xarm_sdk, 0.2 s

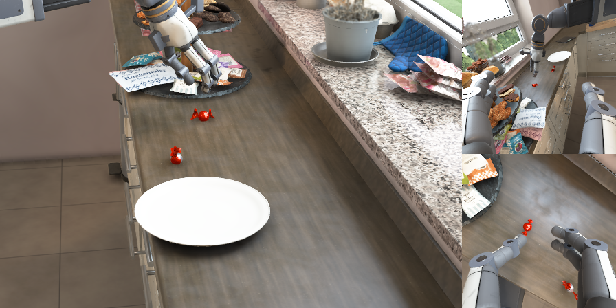R 641 -173 94, 45 -3 -89, 24 -96 15, 37, tips 0 -28 145, 12 26 147, -12 26 147. L 525 150 253, 16 -97 -19, -93 -8 -36, 126, tips 0 75 145, 12 -74 147, -12 -74 147. Camera -9 -1323 595, 48 76 -44, 85 -52 2
right.set_servo_cartesian([640.7, -173.0, 93.8, 170.3, -25.2, 18.1])
right.set_gripper_position(248)
right.move_thumb(0.0, -27.5, 145.2)
right.move_index(11.5, 26.5, 146.6)
right.move_middle(-11.5, 26.3, 146.7)
left.set_servo_cartesian([524.5, 149.8, 252.6, -117.5, -65.8, -145.2])
left.set_gripper_position(850)
left.move_thumb(0.0, 75.2, 145.4)
left.move_index(11.5, -74.1, 146.5)
left.move_middle(-11.5, -74.1, 146.5)

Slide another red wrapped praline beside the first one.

right.set_servo_cartesian([661.3, -151.2, 90.6, 170.4, -25.9, 12.5])
right.set_gripper_position(247)
right.move_thumb(0.0, -27.6, 145.2)
right.move_index(11.5, 26.1, 146.6)
right.move_middle(-11.5, 26.9, 146.6)
